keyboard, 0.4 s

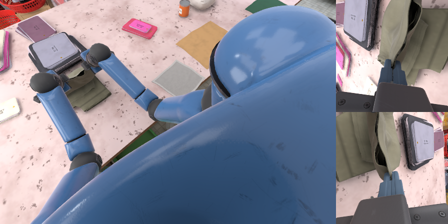R -411 551 499, -66 68 32, -49 -72 50, 3. L -512 558 408, -40 73 56, 53 68 -51, 6. Base. Head -43 66. Camera 778, 0 91 41, 100 0 0

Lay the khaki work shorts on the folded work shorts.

R> d13 f34 s17 i3 j3 x3 L> d13 f33 s17 i3 j3 x5
